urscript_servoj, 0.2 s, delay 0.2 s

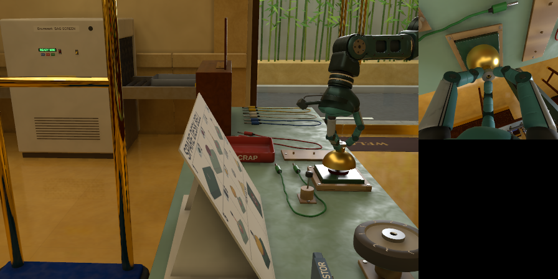R joints 30 49 41 11 -69 152, 557 -269 995, -27 2 -96, -96 6 27, 22, tips 0 -19 153, 17 10 152, -17 10 152. Torso joints 830. Base. Camera 1592 107 1323, -75 -59 -29, -62 78 0
servoj([0.5191, 0.8633, 0.7173, 0.1976, -1.2060, 2.6533])
rq_move(216)
set_thumb([0.000, -0.019, 0.153])
set_index([0.017, 0.010, 0.152])
set_middle([-0.017, 0.010, 0.152])
set_torso([0.830])
set_base([0.000, 0.000, 0.0000])

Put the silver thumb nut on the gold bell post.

servoj([0.5168, 0.8625, 0.7152, 0.1874, -1.1991, 2.6764])
rq_move(217)
set_thumb([0.000, -0.020, 0.153])
set_index([0.017, 0.010, 0.153])
